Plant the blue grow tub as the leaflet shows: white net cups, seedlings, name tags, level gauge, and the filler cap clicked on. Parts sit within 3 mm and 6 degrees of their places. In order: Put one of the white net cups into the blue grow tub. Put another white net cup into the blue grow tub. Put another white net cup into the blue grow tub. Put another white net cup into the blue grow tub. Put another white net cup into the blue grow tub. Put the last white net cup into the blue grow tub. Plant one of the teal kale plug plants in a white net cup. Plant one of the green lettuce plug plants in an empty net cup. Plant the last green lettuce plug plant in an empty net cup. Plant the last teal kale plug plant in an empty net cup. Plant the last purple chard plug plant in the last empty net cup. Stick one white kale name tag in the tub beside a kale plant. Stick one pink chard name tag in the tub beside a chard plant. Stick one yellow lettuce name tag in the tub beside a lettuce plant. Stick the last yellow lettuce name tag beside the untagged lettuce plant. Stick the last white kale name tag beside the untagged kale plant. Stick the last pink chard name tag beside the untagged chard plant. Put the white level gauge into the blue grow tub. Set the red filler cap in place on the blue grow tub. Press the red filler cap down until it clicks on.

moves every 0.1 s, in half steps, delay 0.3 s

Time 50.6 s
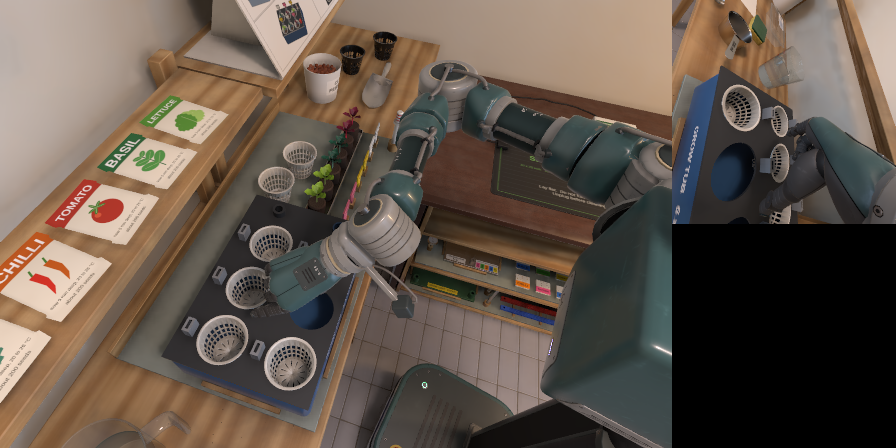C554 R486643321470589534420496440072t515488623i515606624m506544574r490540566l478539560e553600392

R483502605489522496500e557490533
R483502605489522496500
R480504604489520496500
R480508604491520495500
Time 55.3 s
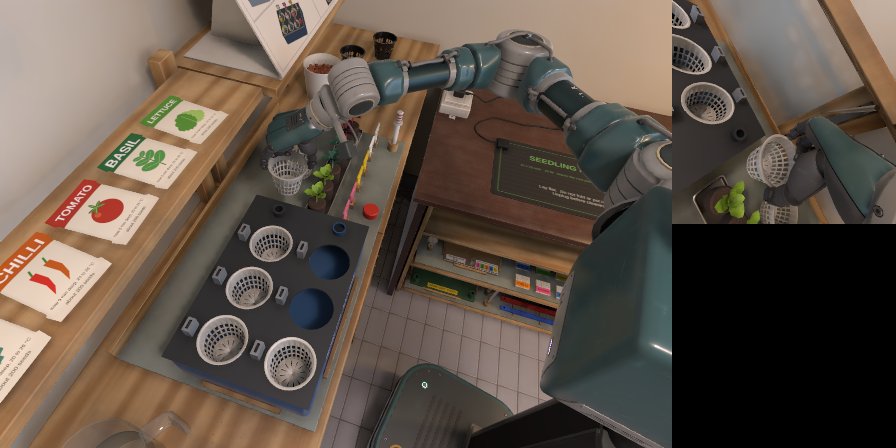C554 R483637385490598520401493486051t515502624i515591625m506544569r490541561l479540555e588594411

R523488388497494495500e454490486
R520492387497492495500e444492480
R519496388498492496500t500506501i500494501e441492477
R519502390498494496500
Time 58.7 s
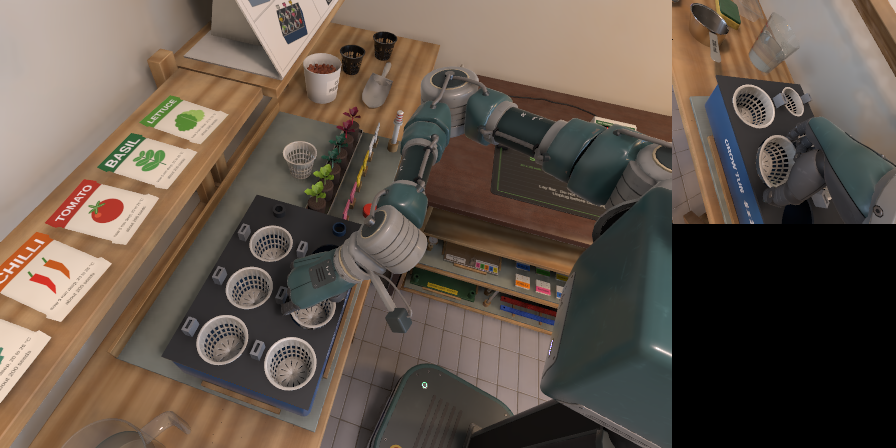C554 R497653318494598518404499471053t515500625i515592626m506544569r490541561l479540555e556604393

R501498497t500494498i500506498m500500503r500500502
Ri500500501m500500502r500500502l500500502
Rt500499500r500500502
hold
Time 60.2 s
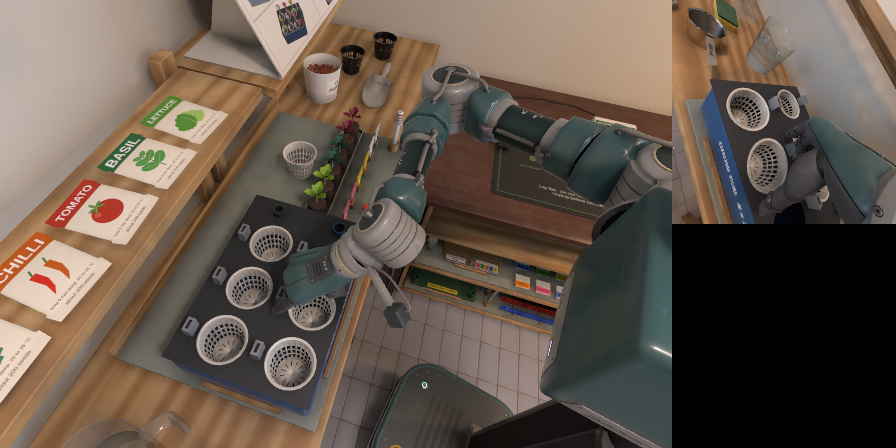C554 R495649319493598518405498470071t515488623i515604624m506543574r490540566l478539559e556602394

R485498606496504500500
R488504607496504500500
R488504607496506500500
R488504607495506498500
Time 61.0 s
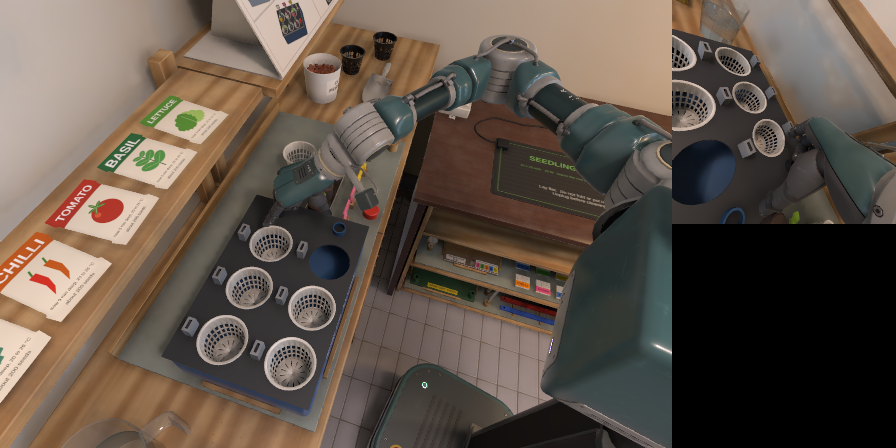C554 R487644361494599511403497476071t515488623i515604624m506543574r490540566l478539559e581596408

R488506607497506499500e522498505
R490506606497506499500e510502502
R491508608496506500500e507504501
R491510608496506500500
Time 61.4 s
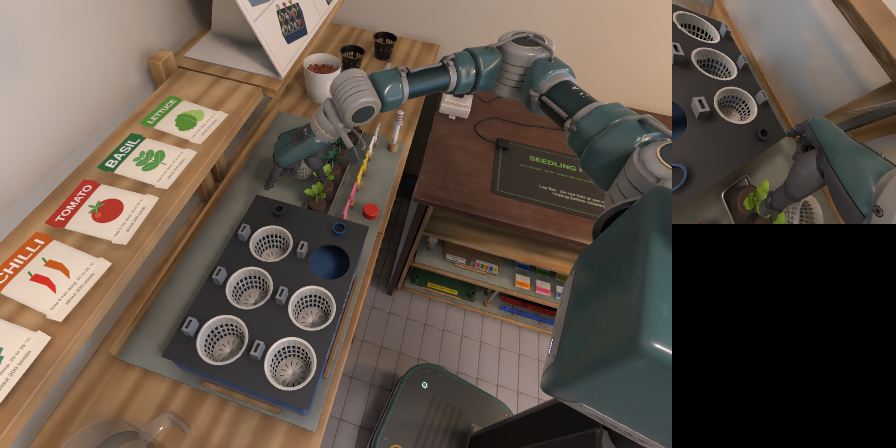C554 R485646384495600508402497480071t515488623i515604624m506543574r490540566l478539559e589595411

R496516605495506498500
R500524599495506498500
R508532578497508497500
R514540544496508495500
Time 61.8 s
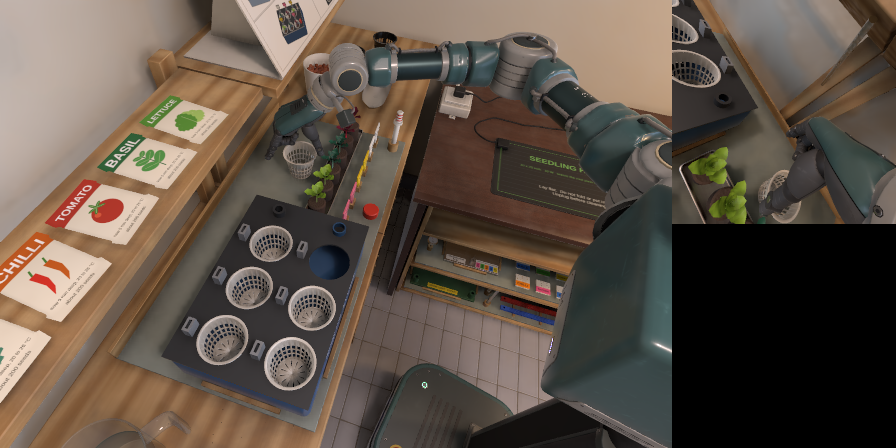C554 R483648408496600504401497484071t515488623i515604624m506543574r490540566l478539559e591596411

R515532517497506497500
R508518503
hold
hold
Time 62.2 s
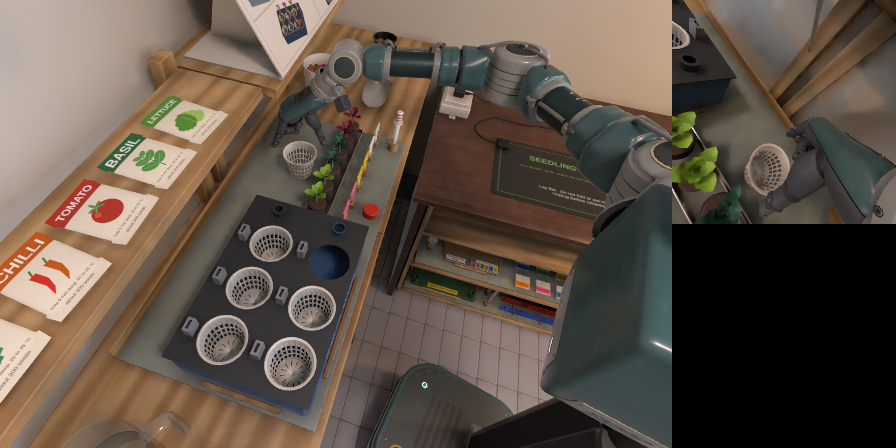C554 R485656422499600500401499489071t515488623i515604624m506543574r490540566l478539559e589599410

hold
hold
hold
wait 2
R501496497
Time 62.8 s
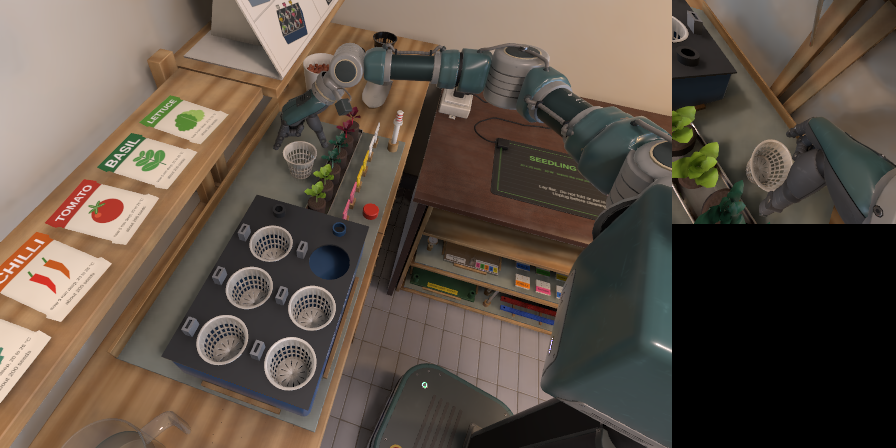C554 R485657422499600500401499490071t515488623i515604624m506543574r490540566l478539559e590601410

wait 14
R502510495t500503501i500498500
R502520495
R502526495
R501524497
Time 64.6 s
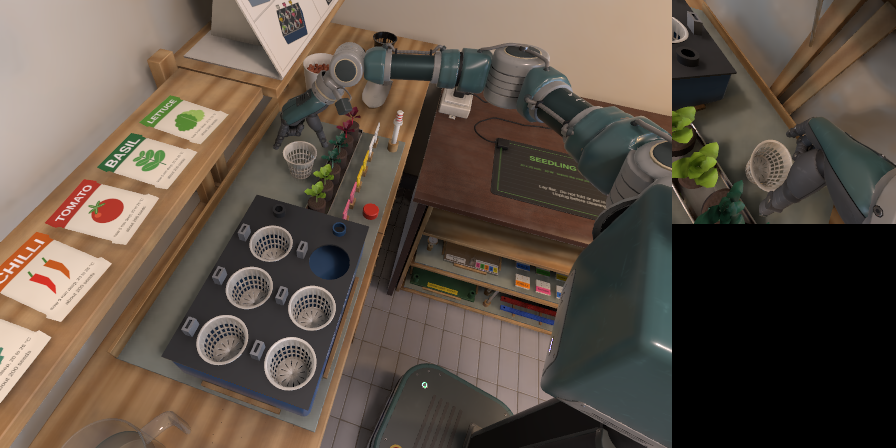C554 R485657422499600500401499490071t515488623i515604624m506543574r490540566l478539559e590600410

R501516497
R501506497
hold
hold
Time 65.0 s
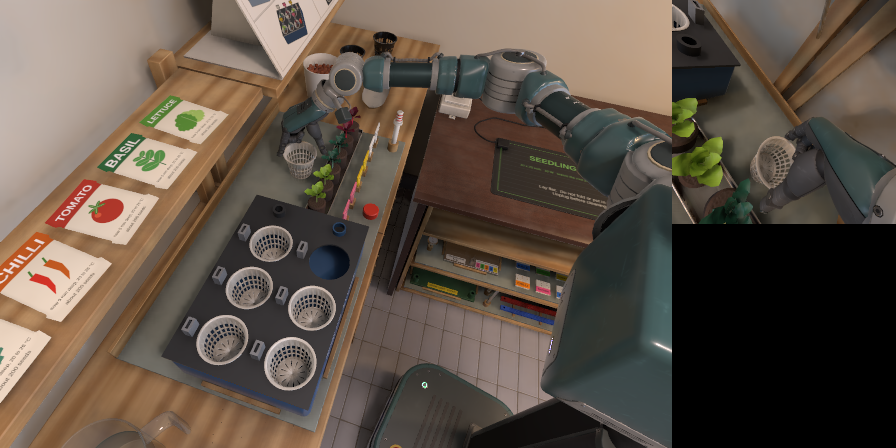C554 R486662422499600500401499490065t515491624i515598626m506543574r490540566l478539559e590603410

hold
Rt500506500i500499499
Rt500512500i500493499
Rt500512500
Rt500503500i500498499
Rt500503501i500503501m500500499r500500499
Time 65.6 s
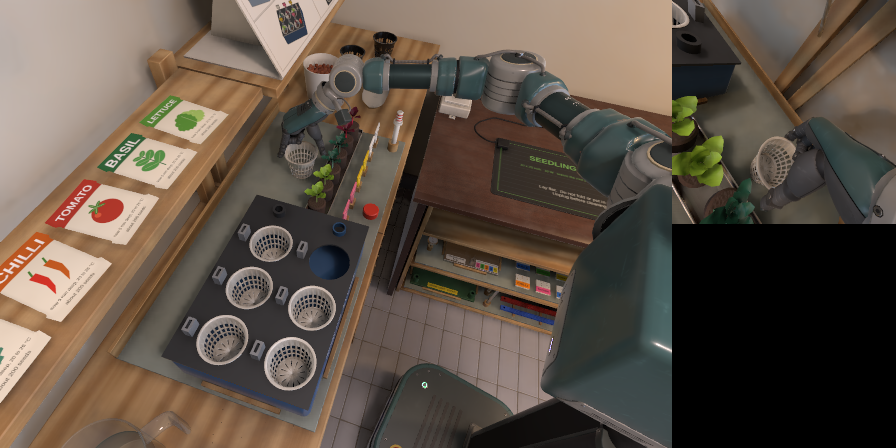C554 R485663422499600500401499490060t515495624i515595627m506543574r490540566l478539559e589603410

Rt500502501m500500497r500500497l501500498
R500488496t500506500i500495500
R498468490m500500497r500500497l500500497e499482503
R497444475501500502500m500500497
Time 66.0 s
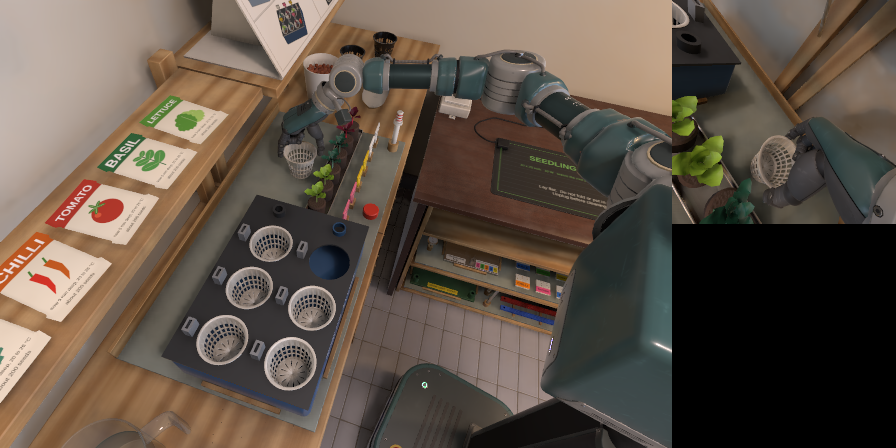C554 R485663422499600500401499490055t515500625i515597626m506544573r491540565l478539559e589603410

R495428456500498504500r499501498l500501498
R497424437498496505500
R503424426498496505500
R511430420498496505500
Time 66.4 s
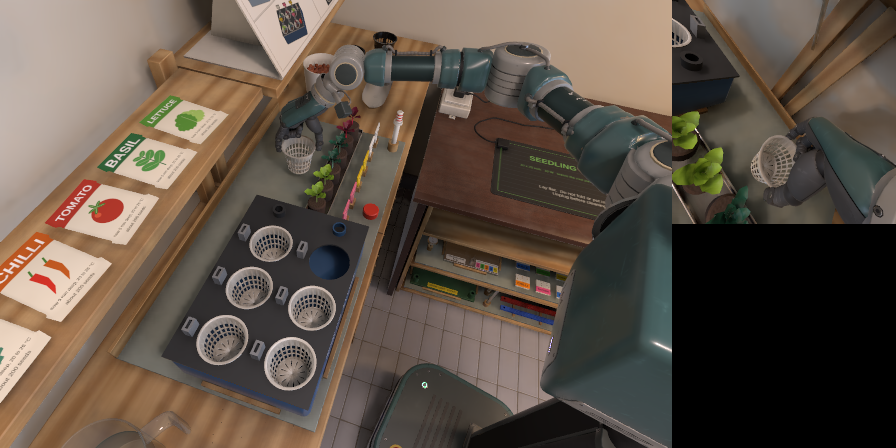C554 R485655419498600500401498490052t515502624i515594626m506544569r491540562l478539556e590600410

R518438415498496505500
R524448409499496503500t500506501i500495501e522478505
R529460405500494500500e515476504
R532470403499492498500
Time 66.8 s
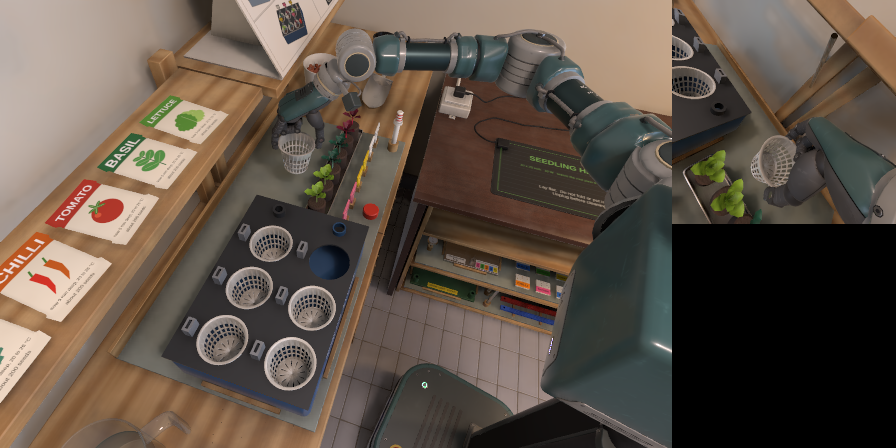C554 R486640404494600499401493487052t515502624i515593626m506544569r490541561l479540555e594595412

R535482400500492496500
R537488399500492496500
R536494397502492495500
R536498397502492495500
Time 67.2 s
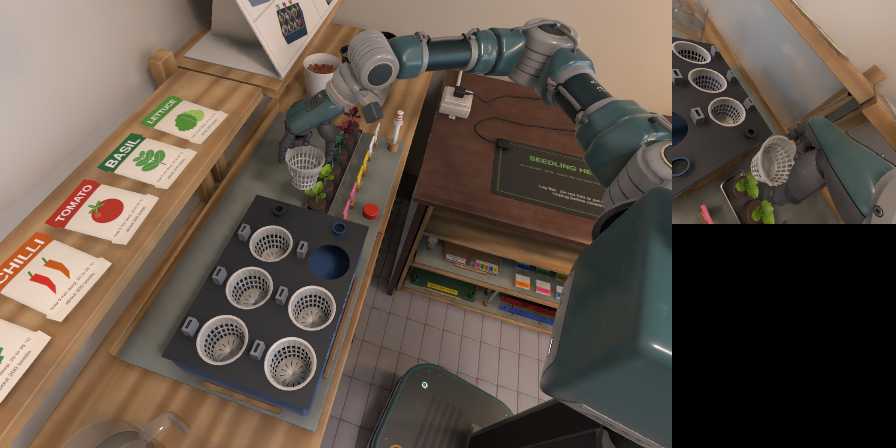C554 R492632384493600499402493482051t515503625i515593626m506544569r490541561l479540555e598590413

R534500398502492495500
R531506400500492496500
R524512401500492496500
R518520415501492497500e458504491
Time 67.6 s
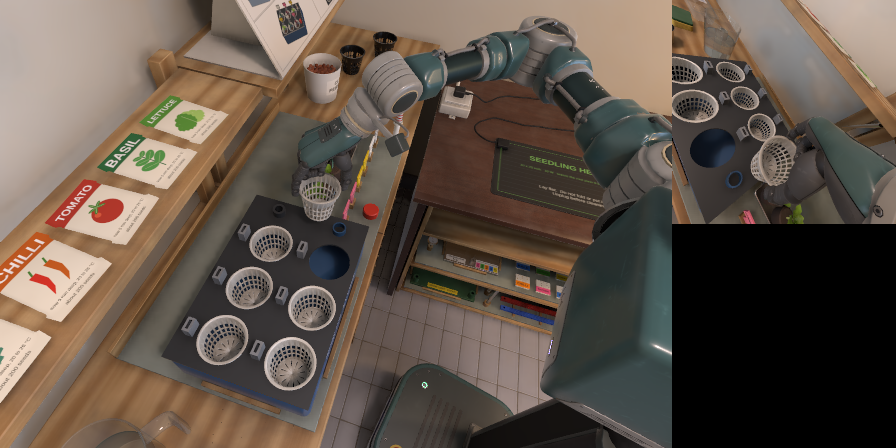C554 R500631363497600500403497477050t515503625i515593626m506544569r490541561l479540555e596590412

R508524437e468506493
R502520462
R501510482499498498500
R500504496
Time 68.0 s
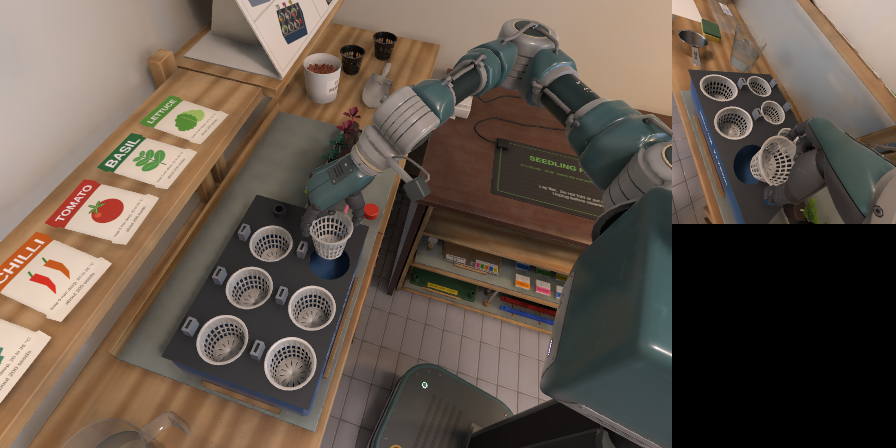C554 R504634345499600501404499471050t515504625i515593626m506544569r490541561l479540555e587590411

hold
R501500497
hold
hold
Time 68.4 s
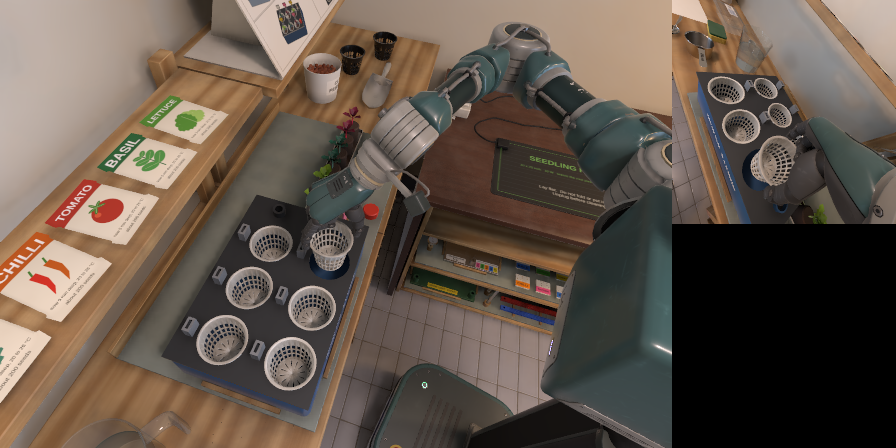C554 R504637342500600500404500471050t515504625i515593626m506544569r490541561l479540555e584591410

hold
R502518495503500503500
R502538495508500503500
R502552495
R501556497
R502556499
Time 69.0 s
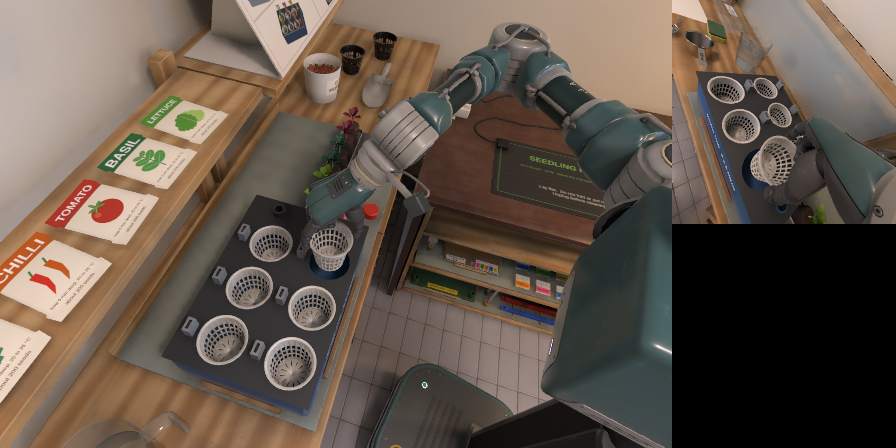C554 R504638342499600501404499471050t515504625i515593626m506544569r490541561l479540555e584592410

R502546499
R501526497
R502512495
hold
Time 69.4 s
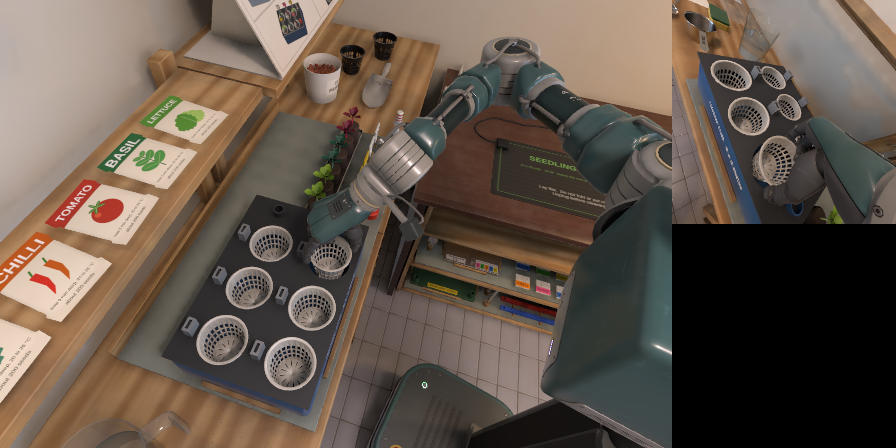C554 R504649342499600503404500471050t515504625i515593626m506544569r490541561l479540555e584598409

hold
hold
Rt500502500i501498500
Rt500499500i500499500
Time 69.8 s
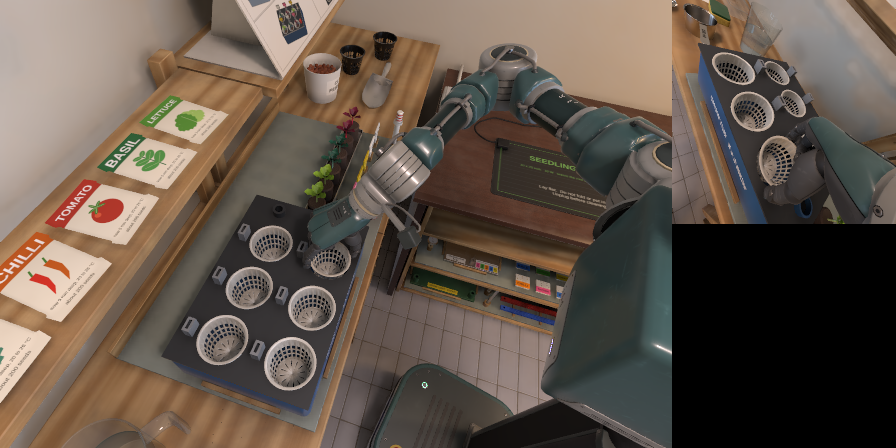C554 R504653342498600503404499471050t515504625i515593626m506544569r490541561l479540555e584600409

R501500497i500501500
Rt500498500i500502500
Rt500498500i500503500
Rt500497500i500503500
Rt500490500i500508499m500500502r500500502l500500501
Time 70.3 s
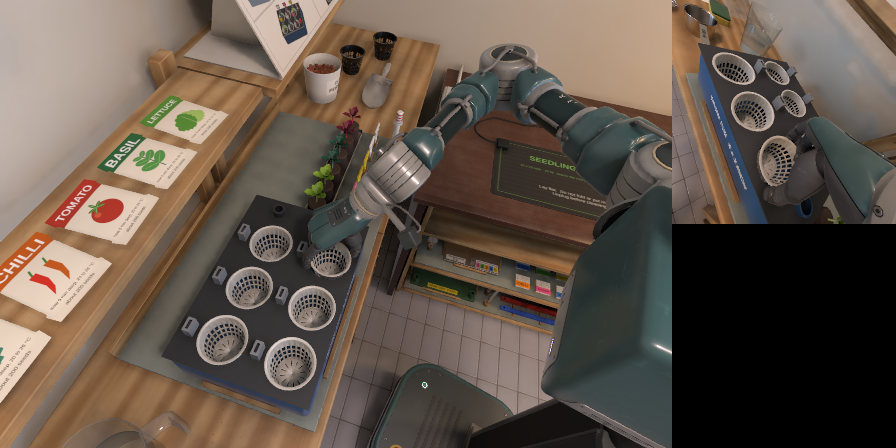C554 R504653342498600503404499471051t515502625i515593626m506544569r490541561l479540555e584600409

Rt500488499i501510498m500500504r500499503l500499503
Ri501507498m500500504
Rt500496499m500500503r500500502l501499503
Rm500500502r500500502
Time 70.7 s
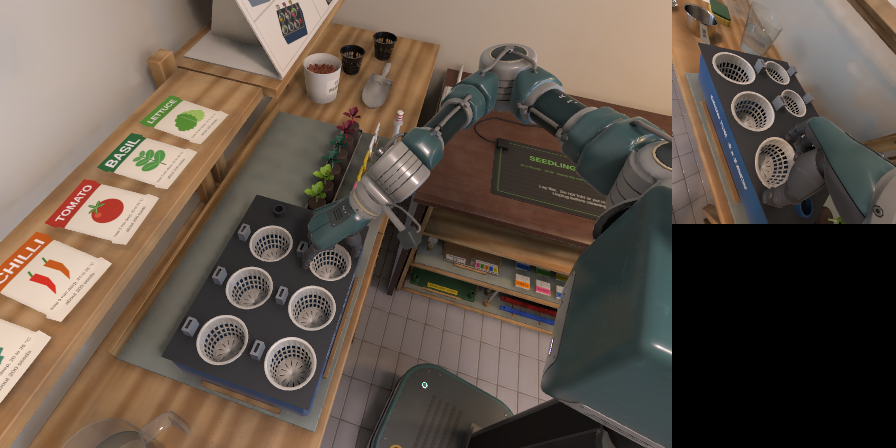C554 R504653342498600503404499471059t515498625i515599625m506544569r490541561l478540555e584600409

Rt500499500
hold
hold
hold
hold
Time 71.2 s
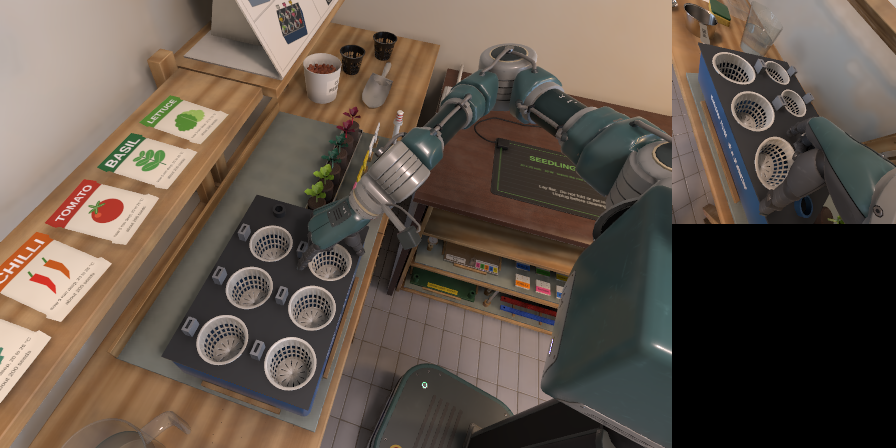C554 R504653342498600503404500471072t515488623i515606623m506543574r490540566l479539559e584600409

R501492497
R501478497
R501468497e499476503
R501466497
R499474498
hold
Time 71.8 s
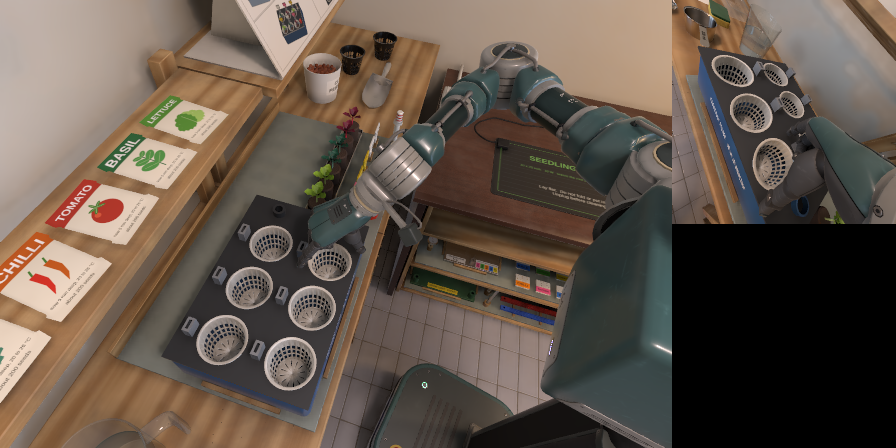C554 R504650342498600503404500471072t515488623i515606623m506543574r490540566l479539559e584599409

hold
hold
hold
hold
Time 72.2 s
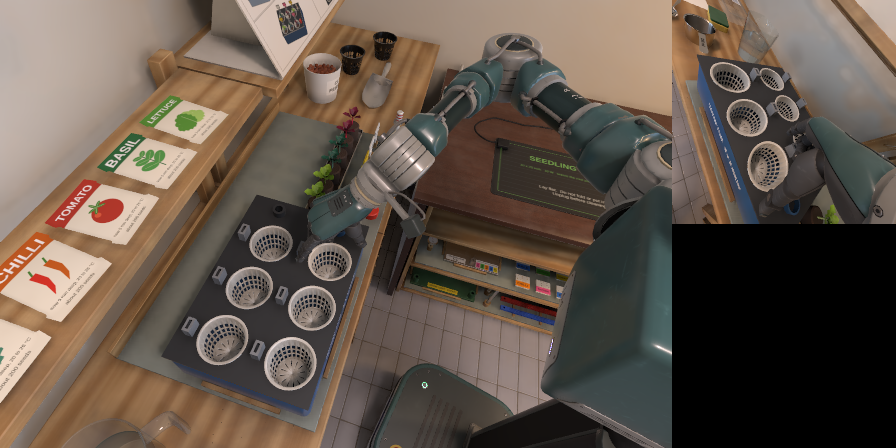C554 R504646342498600503404499471072t515488623i515606623m506543574r490540566l479539559e584596409

hold
R501500497
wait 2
R501500497
Ri502500500m499500508
Ri505500501m499509529
Ri507500501m499537547
Ri506500501m501560540
Rm501545521
Rm501526502
